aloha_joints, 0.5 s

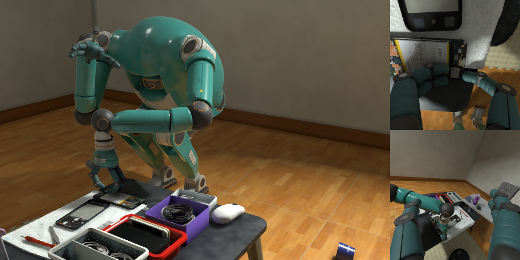R joints 85 6 -11 142 24 -90 76, 537 72 410, 61 78 -12, 77 -55 34, 126, tips 0 -75 146, 12 74 147, -12 74 147. L joints 91 52 -43 88 -120 94 -39, 632 189 9, 0 1 -100, 5 -100 -1, 22, tips 0 21 129, 12 -17 130, -12 -19 130. Torso joints 6. Camera 1520 1090 610, -80 -52 -30, -54 84 1
[1.580, 0.909, -0.755, 1.543, -2.090, 1.637, -0.689, 0.18, 0.000, 0.021, 0.129, 0.012, -0.017, 0.130, -0.012, -0.019, 0.130, 1.480, 0.106, -0.186, 2.475, 0.425, -1.566, 1.335, 1.00, 0.000, -0.075, 0.146, 0.012, 0.074, 0.147, -0.012, 0.074, 0.147, 0.006]

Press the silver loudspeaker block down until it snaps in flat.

[1.595, 0.915, -0.763, 1.554, -2.096, 1.666, -0.676, 0.19, 0.000, 0.022, 0.130, 0.012, -0.019, 0.131, -0.012, -0.018, 0.130, 1.480, 0.106, -0.186, 2.475, 0.426, -1.565, 1.334, 1.00, 0.000, -0.075, 0.146, 0.012, 0.074, 0.147, -0.012, 0.074, 0.147, 0.006]
